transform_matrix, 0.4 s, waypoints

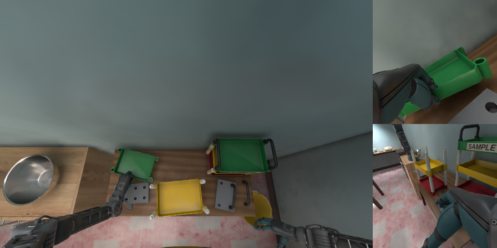R -22 -381 214, -50 36 -78, 69 71 -11, 96, tips 15 -12 123, 21 106 124, 4 106 125, -13 107 122. L 253 345 56, 33 -3 -94, -94 8 -33, 0, tips 13 -40 123, 24 -49 125, 6 -52 124, -10 -41 57. Base. Head 0 69. Camera 216 0 1079, 36 0 -93, 0 -100 0
right matrix: -0.519 0.691 -0.503 -0.022 0.599 0.714 0.363 -0.381 0.610 -0.113 -0.785 0.214; gripper: 0.096; thumb: 0.015 -0.012 0.123; index: 0.021 0.106 0.124; middle: 0.004 0.106 0.125; ring: -0.013 0.107 0.122
left matrix: -0.085 -0.939 0.333 0.253 -0.996 0.080 -0.030 0.345 0.001 -0.335 -0.942 0.056; gripper: 0.000; thumb: 0.013 -0.040 0.123; index: 0.024 -0.049 0.125; middle: 0.006 -0.052 0.124; ring: -0.010 -0.041 0.057
base: 0.000 0.000 0.000
head: 0.001 1.200

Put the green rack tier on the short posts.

left matrix: -0.077 -0.936 0.342 0.253 -0.997 0.072 -0.027 0.344 0.001 -0.343 -0.939 0.070; thumb: 0.025 -0.092 0.083; index: 0.015 -0.021 0.108; middle: 0.004 -0.026 0.105; ring: -0.010 -0.042 0.057
head: -0.002 1.200
